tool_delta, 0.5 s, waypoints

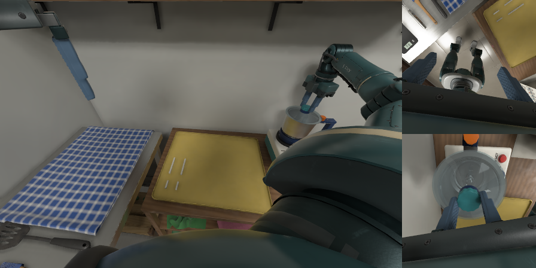R 469 341 561, 0 100 1, 20 1 -98, 38. L -211 91 161, 0 100 0, 82 0 57, 110. Base. Head -35 42. Camera 1427, 0 67 74, 100 0 0

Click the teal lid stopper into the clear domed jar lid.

R500500496499500500515 L500500500 B500500500
